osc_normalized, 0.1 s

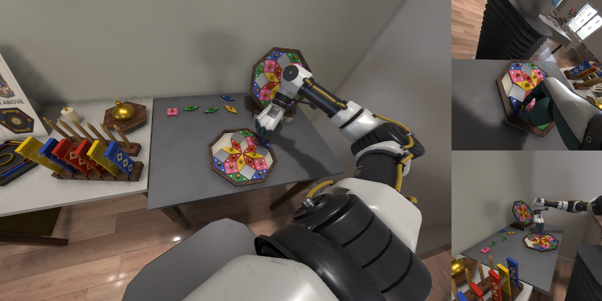R 354 -431 834, -1 3 -100, -32 95 3, 2, tips 16 33 124, 17 55 126, 6 45 63, -10 43 56, -22 42 51. Base. Camera 131 -49 1300, 44 -37 -82, -54 -84 8

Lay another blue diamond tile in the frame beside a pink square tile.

[0.000, 0.000, 0.000, 0.000, 0.000, 0.000, 1.00, 0.000, 0.000, 0.000, 0.000, 0.000, 0.000, 0.000, 0.000, 0.000, 0.000, 0.000, 0.000, 0.000, 0.000, 0.000, 0.000, 0.000, 0.000]
